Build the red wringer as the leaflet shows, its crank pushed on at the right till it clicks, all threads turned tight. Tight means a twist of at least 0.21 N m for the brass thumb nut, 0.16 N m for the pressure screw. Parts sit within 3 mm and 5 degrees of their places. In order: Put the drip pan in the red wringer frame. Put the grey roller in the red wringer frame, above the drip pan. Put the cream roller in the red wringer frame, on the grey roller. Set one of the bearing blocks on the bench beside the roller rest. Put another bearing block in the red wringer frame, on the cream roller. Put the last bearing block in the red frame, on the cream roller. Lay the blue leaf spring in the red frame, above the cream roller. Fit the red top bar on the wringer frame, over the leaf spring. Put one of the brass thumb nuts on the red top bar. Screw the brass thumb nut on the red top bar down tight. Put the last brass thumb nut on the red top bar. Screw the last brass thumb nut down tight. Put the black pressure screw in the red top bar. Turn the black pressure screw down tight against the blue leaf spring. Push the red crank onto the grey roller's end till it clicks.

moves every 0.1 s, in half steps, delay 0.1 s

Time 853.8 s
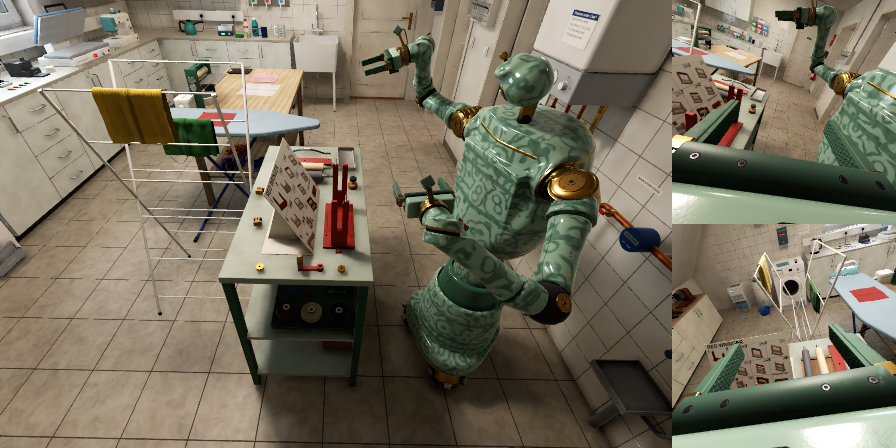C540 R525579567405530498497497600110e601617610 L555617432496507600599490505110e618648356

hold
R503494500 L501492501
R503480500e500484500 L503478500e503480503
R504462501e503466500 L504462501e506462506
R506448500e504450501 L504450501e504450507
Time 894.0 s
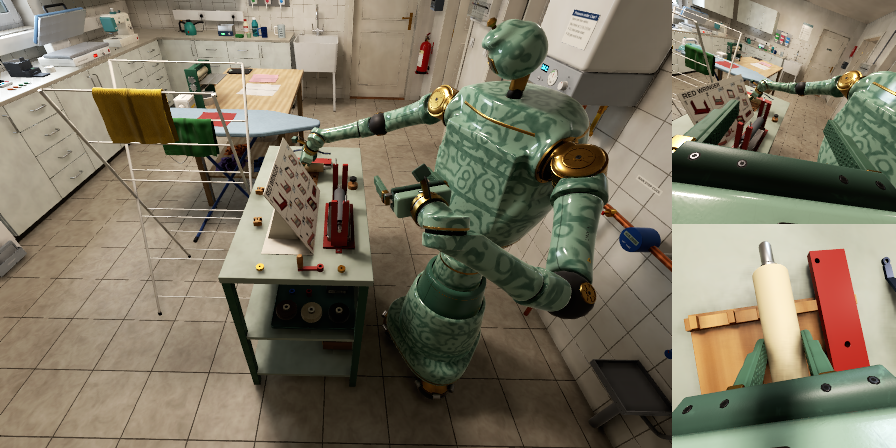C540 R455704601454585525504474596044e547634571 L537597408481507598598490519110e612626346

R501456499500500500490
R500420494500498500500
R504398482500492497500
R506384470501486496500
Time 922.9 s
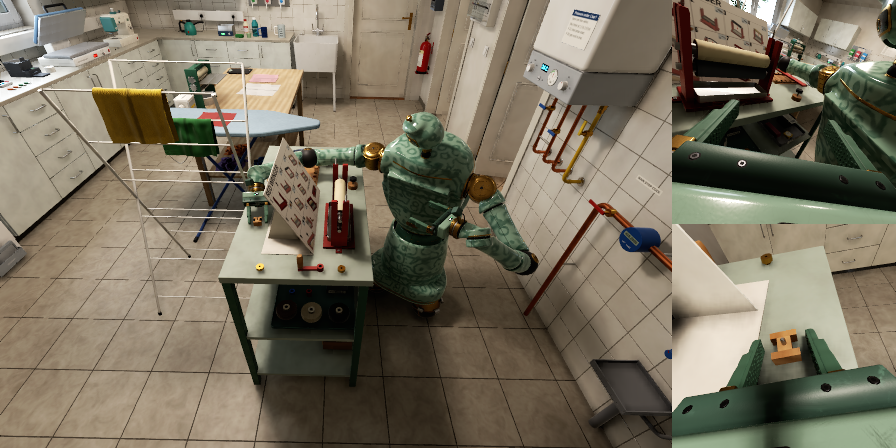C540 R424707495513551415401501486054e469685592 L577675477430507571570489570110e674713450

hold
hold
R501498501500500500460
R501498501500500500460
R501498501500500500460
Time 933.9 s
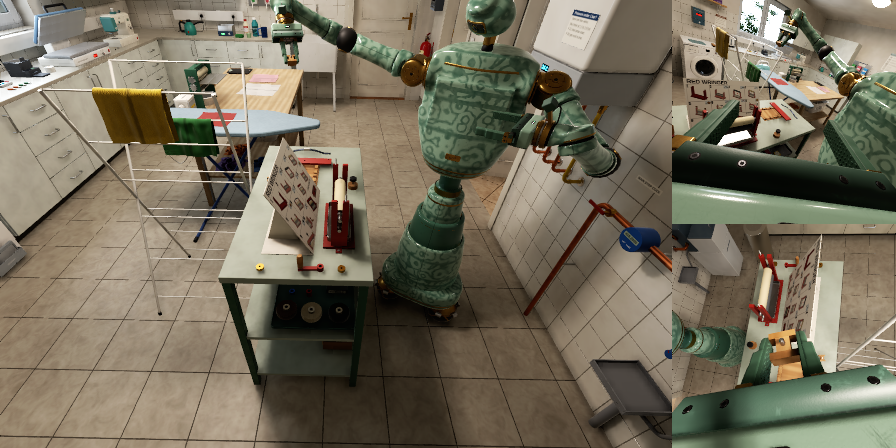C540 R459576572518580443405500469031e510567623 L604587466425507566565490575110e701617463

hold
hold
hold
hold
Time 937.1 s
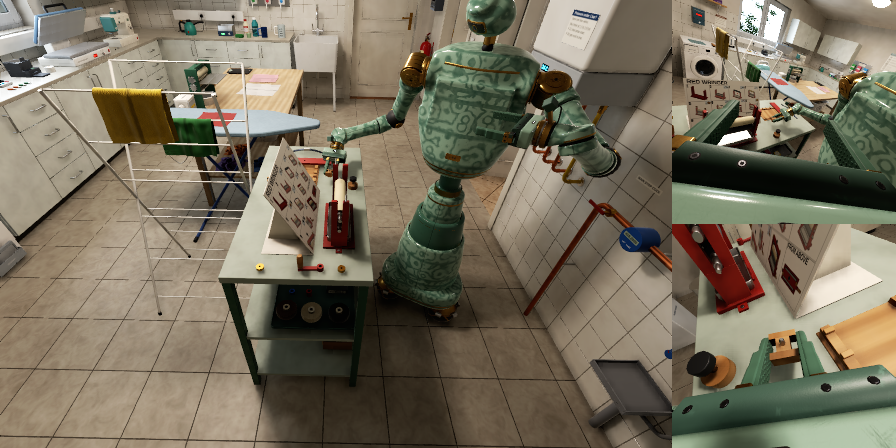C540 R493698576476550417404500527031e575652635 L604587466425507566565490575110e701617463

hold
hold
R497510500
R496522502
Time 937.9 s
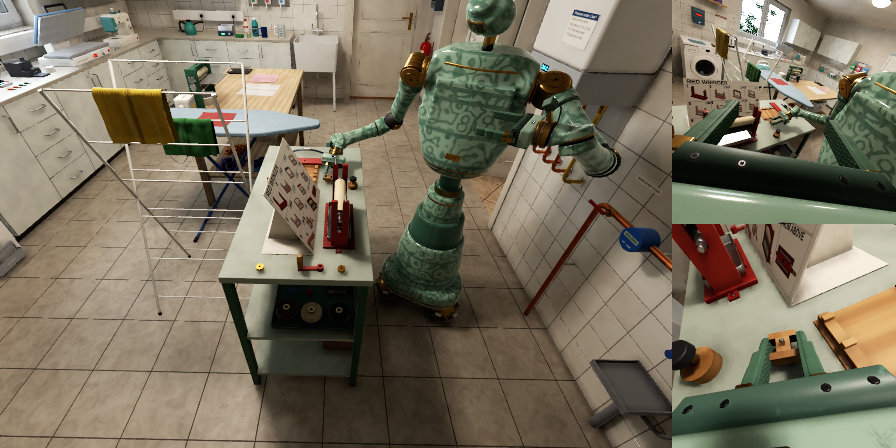C540 R492706577476551418404500528031e573653633 L604587466425507566565490575110e701617463

R500506500
hold
hold
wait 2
R500502503501500501500e491486521
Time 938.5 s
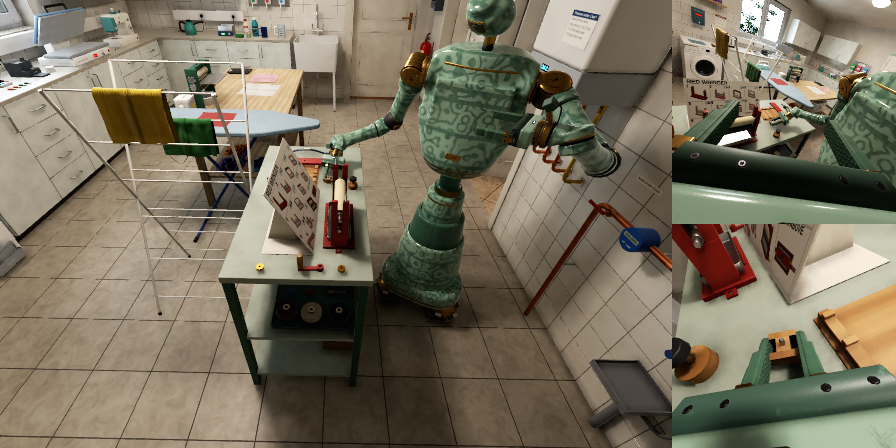C540 R492706577476551417404500528031e572653632 L604587466425507566565490575110e701617463

Re481472540
R500502503e474466544
Re471464542
R502502504e472466535
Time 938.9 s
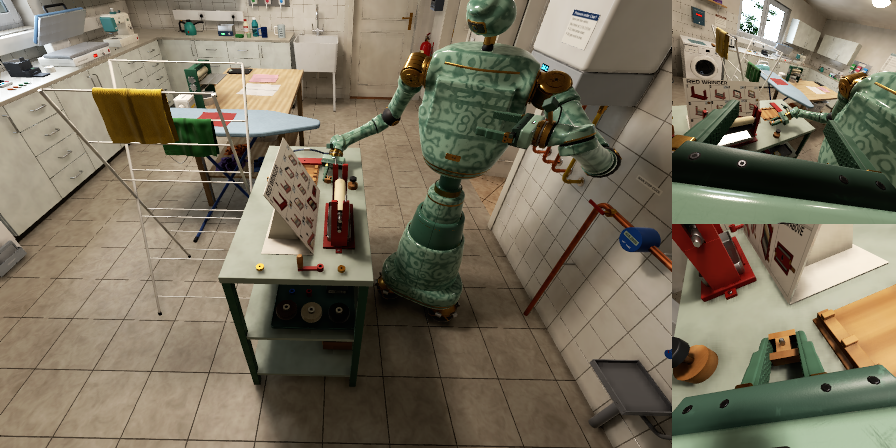C540 R492706577476551417404499528031e569649638 L604587466425507566565490575110e701617463

Re483478520
hold
hold
R500502503501502499529
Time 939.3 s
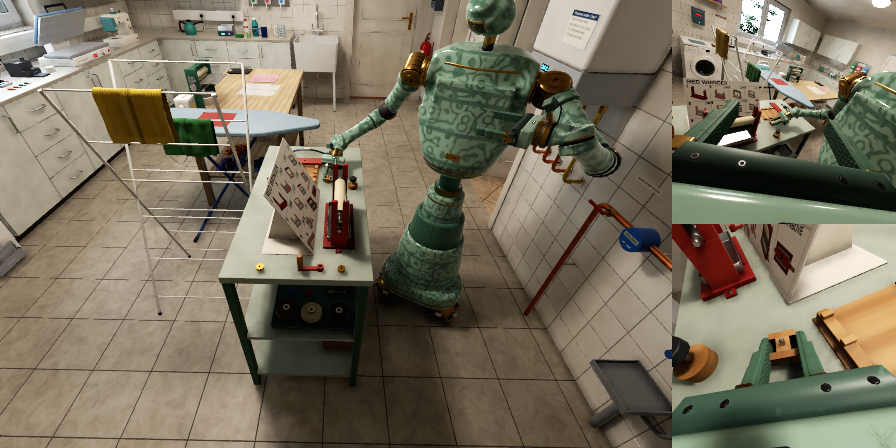C540 R492706577476551417404499527031e565645642 L604587466425507566565490575110e701617463

hold
hold
hold
R501498501
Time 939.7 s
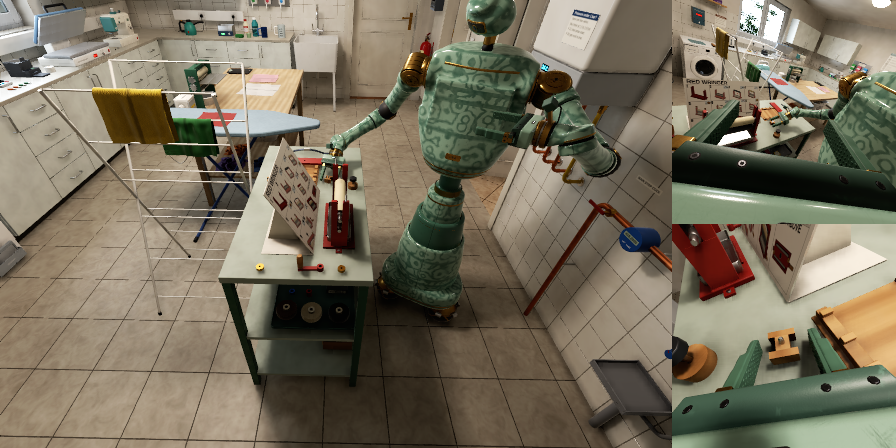C540 R492707577476551418404500528060e565645643 L604587466425507566565490575110e701617463

R505478513
R508452530499500501500
R506438531490510507500
R502434524479526513500
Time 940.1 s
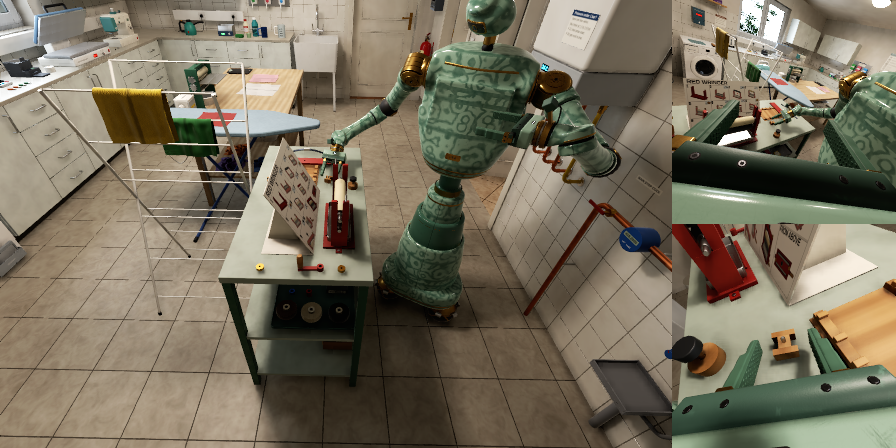C540 R493700581474551418404499529060e567642646 L604587466425507566565490575110e701617463

R497438514473536516500
R496442510472540515500
R493442504472540512500
R490438496470540508500
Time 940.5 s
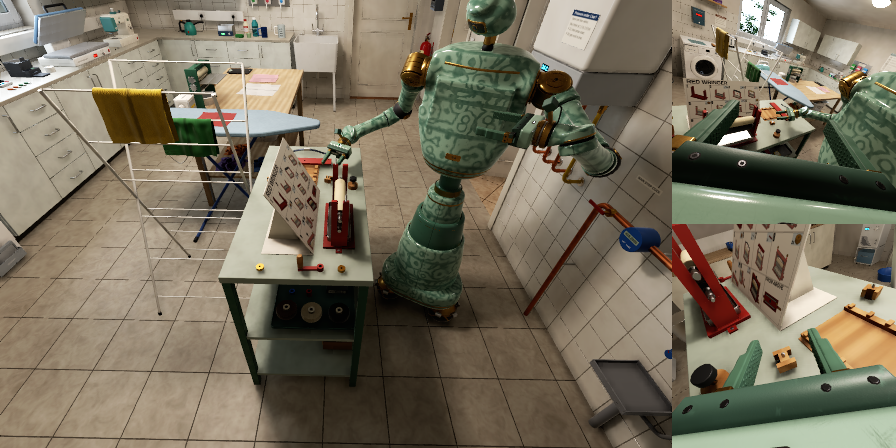C540 R492688584449532420415497553060e584644645 L604587466425507566565490575110e701617463

R485434478470542505500
R481432462472542501500
R489456462473544494500
R502490472477544486500
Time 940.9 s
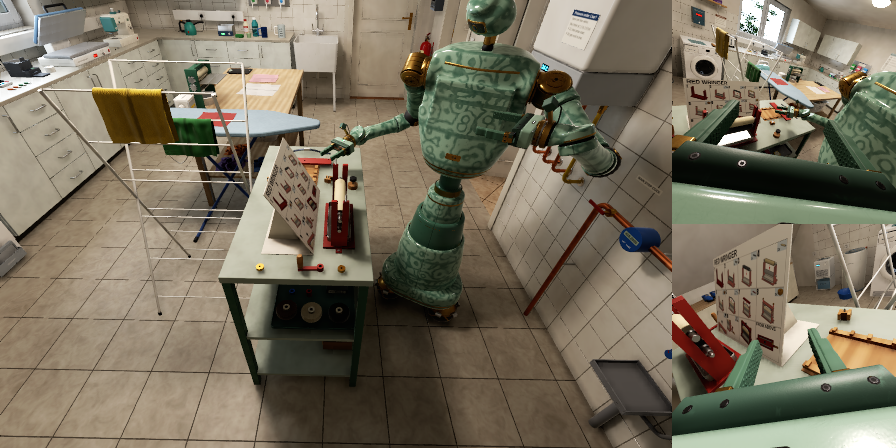C540 R489674579426516435435508576060e597649635 L604587466425507566565490575110e701617463

R511514486483542483500
R517526497487538479500e463466562
R518532504491536475500e453470555
R519540507498538465500e450482535
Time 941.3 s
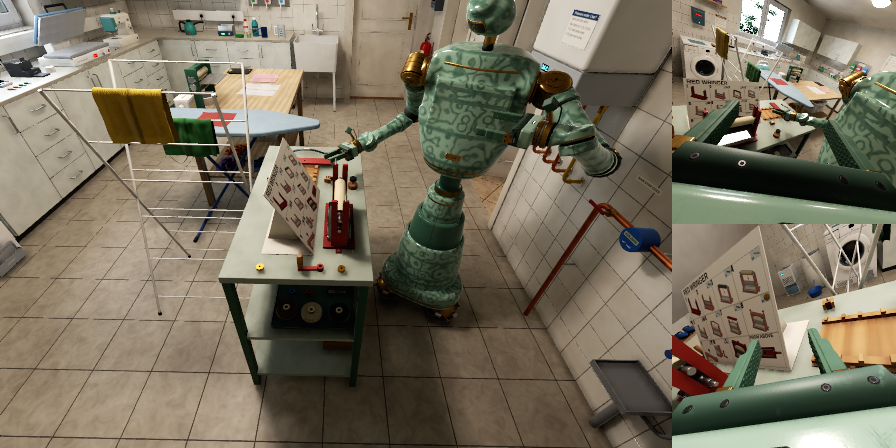C540 R492678576412520457462526589060e597647639 L604587466425507566565490575110e701617463

R519538507505538457500
R516534507513538452500
R512528508520536447500
R512526508524534446500
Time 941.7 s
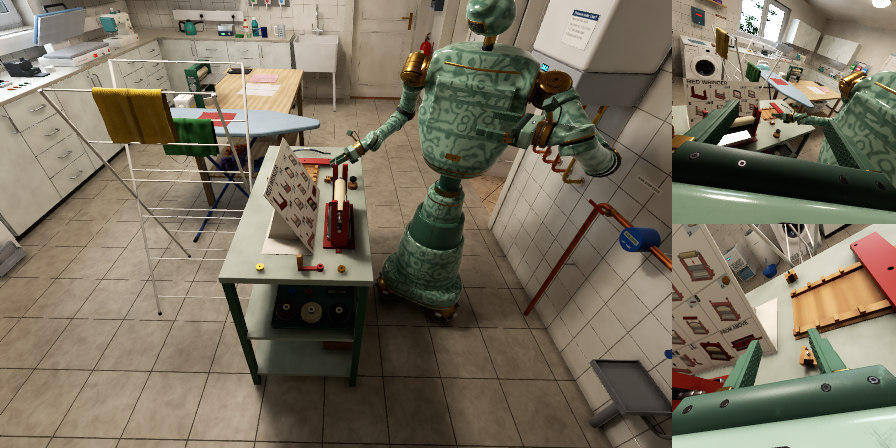C540 R495685577414549484498529596060e588646642 L604587466425507566565490575110e701617463

R509526508527530448500
R503536508529526456500
R497542509526520464500
R496530507516512477500
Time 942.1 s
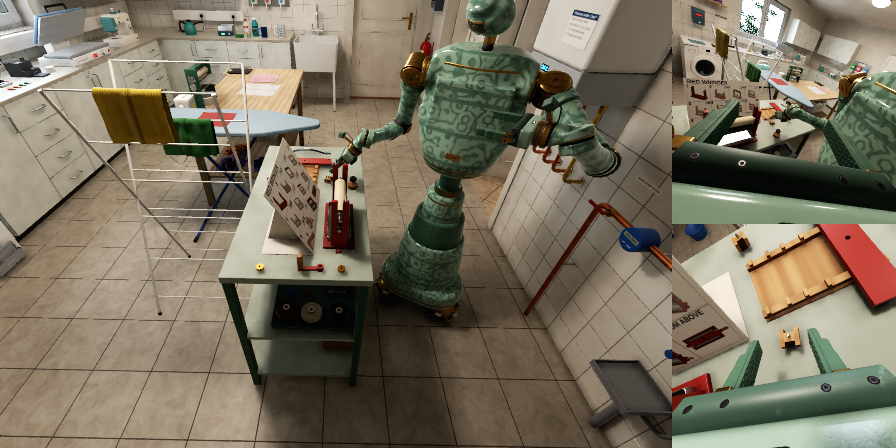C540 R496692579436576511524506597060e582657626 L604587466425507566565490575110e701616463

hold
hold
hold
R496510499500502503500
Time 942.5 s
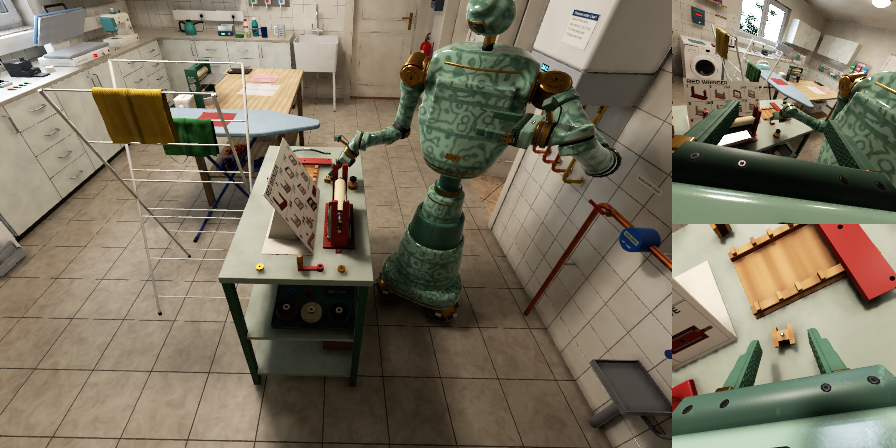C540 R496695579442579517528500596060e580660619 L604587466425507566565490575110e701616463

R489524497
R486536500501502501500
R484540502
R487534502
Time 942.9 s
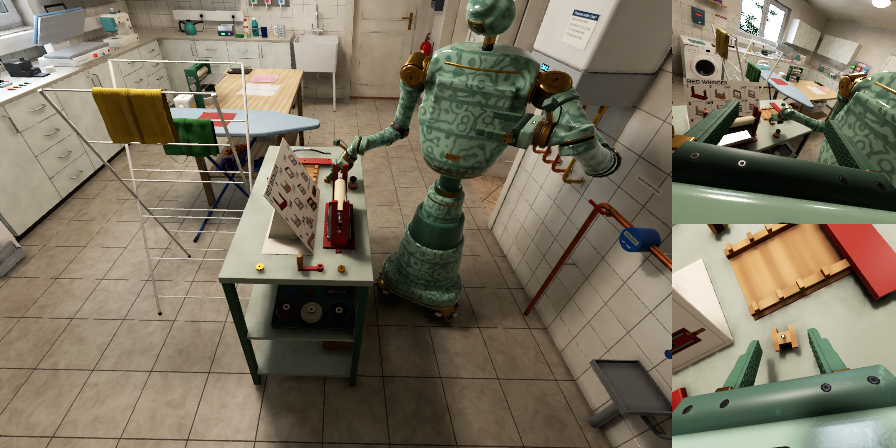C540 R494701579441579518529500596060e578660619 L604587466425507566565490575110e701616463

R492522503
R496510502
hold
R500500500
